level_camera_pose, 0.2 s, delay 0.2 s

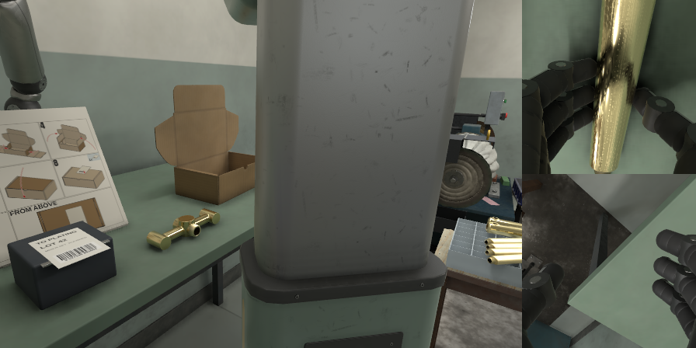R 227 171 950, 0 100 0, -98 0 -19, 75, tips 0 -47 145, 23 45 147, 0 45 146, -23 45 146. L -593 318 828, 1 100 -1, -83 1 56, 29, tips 0 28 145, 23 -18 147, 0 -19 147, -23 -19 147. Base. Camera 336, 1 28 96, 100 -2 0
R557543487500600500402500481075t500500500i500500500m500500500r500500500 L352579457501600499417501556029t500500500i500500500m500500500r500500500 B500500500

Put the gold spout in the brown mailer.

R556543488500600500402500481074t500501500m500501500 L352576457501600499417502556011t500473489i500513495m500513495r500513495
